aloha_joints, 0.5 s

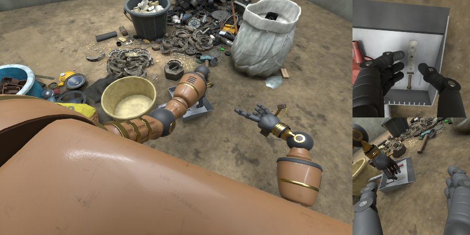R joints 4 14 98 70 -56 54, 606 -154 183, 61 71 -35, 60 -70 -38, 126, tips 0 -75 145, 23 74 147, 0 74 147, -23 74 147. L joints 41 -12 45 -9 -87 53, 658 107 48, 0 0 -100, -71 -71 0, 26, tips 0 22 145, 23 -21 146, 0 -21 146, -23 -21 146. Torso joints 61. Camera 114 25 769, 48 19 -86, 36 -93 0
[0.718, -0.211, 0.791, -0.157, -1.525, 0.930, 0.20, 0.000, 0.022, 0.145, 0.023, -0.021, 0.146, 0.000, -0.021, 0.146, -0.023, -0.021, 0.146, 0.061, 0.244, 1.710, 1.222, -0.983, 0.944, 1.00, 0.000, -0.075, 0.145, 0.023, 0.074, 0.147, 0.000, 0.074, 0.147, -0.023, 0.074, 0.147, 0.061]

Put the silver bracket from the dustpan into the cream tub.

[0.726, -0.206, 0.740, -0.152, -1.483, 0.943, 0.20, 0.000, 0.023, 0.144, 0.023, -0.021, 0.146, 0.000, -0.021, 0.146, -0.023, -0.021, 0.146, 0.061, 0.244, 1.710, 1.223, -0.983, 0.943, 1.00, 0.000, -0.075, 0.145, 0.023, 0.074, 0.147, 0.000, 0.074, 0.147, -0.023, 0.074, 0.147, 0.061]
